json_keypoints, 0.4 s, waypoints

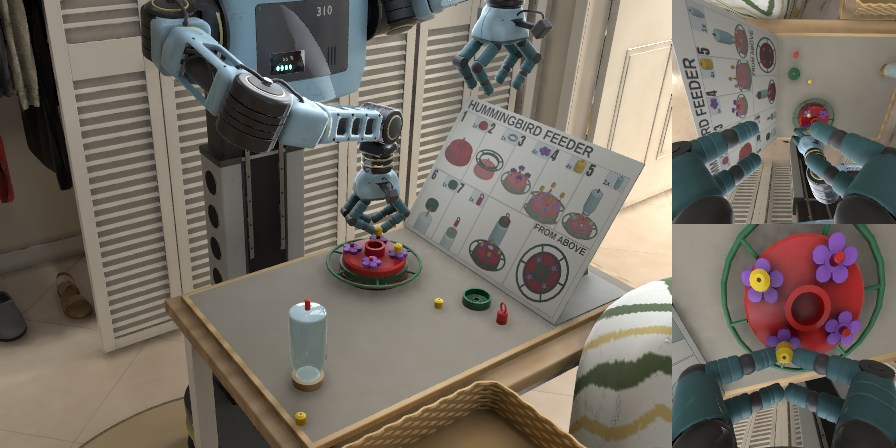R 271 63 65, 0 0 -100, -27 -96 0, 9, tips 19 -12 109, 19 13 109, -19 8 106, -19 -8 106. L 446 157 378, 0 0 -100, 0 -100 0, 45, tips 19 31 115, 19 -31 115, -19 -31 115, -19 31 115. Base. Camera 1225 -672 711, -73 50 -46, 55 83 1
{"right": {"points": [270.3, 62.9, 185.3, 274.6, 77.3, 65.3, 266.6, 48.9, 65.2], "thumb": [18.6, -12.3, 109.3], "index": [18.6, 13.4, 109.0], "middle": [-18.6, 7.9, 106.0], "ring": [-18.6, -7.7, 105.9]}, "left": {"points": [446.5, 157.1, 498.0, 446.3, 124.3, 378.0, 446.3, 189.8, 378.0], "thumb": [18.5, 30.8, 114.7], "index": [18.6, -30.8, 114.7], "middle": [-18.6, -30.8, 114.7], "ring": [-18.6, 30.9, 114.7]}, "base": [0.0, 0.0, 0.000]}

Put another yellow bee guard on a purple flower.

{"right": {"points": [268.6, 64.7, 177.3, 271.7, 73.8, 57.2, 266.2, 54.6, 57.3], "thumb": [18.6, -8.6, 107.3], "index": [18.6, 6.9, 105.4], "middle": [-18.6, 8.0, 105.8], "ring": [-18.6, -7.7, 105.8]}, "left": {"points": [446.5, 156.6, 498.1, 446.4, 123.9, 378.1, 446.4, 189.5, 378.1], "thumb": [18.5, 31.5, 115.1], "index": [18.6, -30.9, 114.7], "middle": [-18.6, -30.9, 114.7], "ring": [-18.6, 31.0, 114.6]}, "base": [0.1, 0.1, 0.000]}
